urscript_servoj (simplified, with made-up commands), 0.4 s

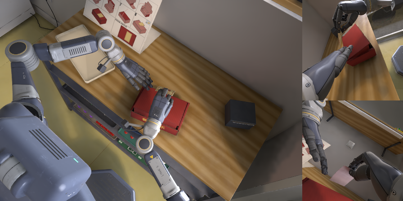R joints 35 45 -97 107 -52 -53 88, 546 22 995, 84 26 -47, 44 15 88, 0, tips 15 44 123, 24 52 125, 7 53 125, -10 43 56, -22 42 51. L joints 53 86 -89 82 111 -67 -42, 511 192 927, -9 2 -100, -39 92 5, 29, tips 56 -104 75, 27 -143 97, 4 -153 102, -18 -145 98, -40 -123 85. Torso joints 533. Base. Camera 104 -196 1889, 38 23 -89, 65 -76 8
right: servoj([0.6188, 0.7839, -1.6982, 1.8661, -0.8997, -0.9308, 1.5310])
right: rq_move(255)
right: set_thumb([0.015, 0.044, 0.123])
right: set_index([0.024, 0.052, 0.125])
right: set_middle([0.007, 0.053, 0.125])
right: set_ring([-0.010, 0.043, 0.056])
right: set_little([-0.022, 0.042, 0.051])
left: servoj([0.9280, 1.5052, -1.5451, 1.4395, 1.9409, -1.1660, -0.7275])
left: rq_move(177)
left: set_thumb([0.056, -0.104, 0.075])
left: set_index([0.027, -0.143, 0.097])
left: set_middle([0.004, -0.153, 0.102])
left: set_ring([-0.018, -0.145, 0.098])
left: set_little([-0.040, -0.123, 0.085])
set_torso([0.533])
set_base([0.000, 0.000, 0.0000])

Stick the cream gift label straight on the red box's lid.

right: servoj([0.6139, 0.7904, -1.6900, 1.8715, -0.8854, -0.9341, 1.5206])
right: set_thumb([0.018, 0.071, 0.109])
right: set_index([0.020, 0.037, 0.118])
right: set_middle([0.004, 0.035, 0.113])
right: set_ring([-0.011, 0.043, 0.056])
left: servoj([1.0054, 1.5180, -1.5996, 1.6763, 1.8826, -1.0606, -0.5631])
left: rq_move(178)
left: set_middle([0.005, -0.153, 0.102])
left: set_ring([-0.018, -0.145, 0.097])
set_torso([0.529])
